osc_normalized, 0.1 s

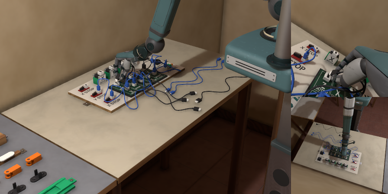R 663 216 65, 20 22 -96, 97 11 22, 5, tips 15 32 124, 15 60 126, 7 45 65. Base. Camera -654 1175 867, 67 -56 -49, -65 -76 -1

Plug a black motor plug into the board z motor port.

[0.001, 0.005, -0.013, 0.000, 0.000, 0.000, 1.00, 0.000, 0.007, -0.001, 0.000, 0.000, 0.000, 0.000, 0.000, 0.000, 0.000, 0.000, 0.000]
